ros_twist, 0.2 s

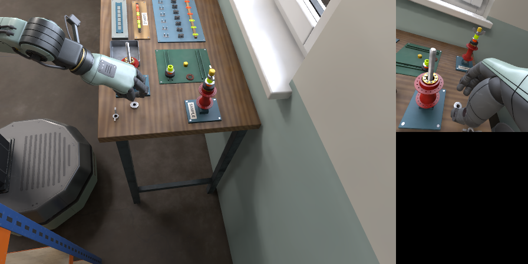R 524 -139 860, 14 25 -96, 92 -38 4, 41, tips 19 26 148, 31 86 150, 8 86 150, -13 48 80. Base. Camera 529 -666 1467, 23 48 -85, 96 -24 13

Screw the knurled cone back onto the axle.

twist: {linear: {x: 0.022, y: -0.022, z: 0.001}, angular: {x: -0.56, y: 0.27, z: 0.30}}
gripper: {position: 0.040}
thumb: {thumb_x: 0.000, thumb_y: 0.000, thumb_z: 0.000}
index: {index_x: 0.000, index_y: 0.000, index_z: 0.000}
middle: {middle_x: 0.000, middle_y: 0.000, middle_z: 0.000}
ring: {ring_x: 0.000, ring_y: 0.000, ring_z: 0.000}
cmd_vel: {linear: {x: 0.000, y: 0.000}, angular: {z: 0.00}}
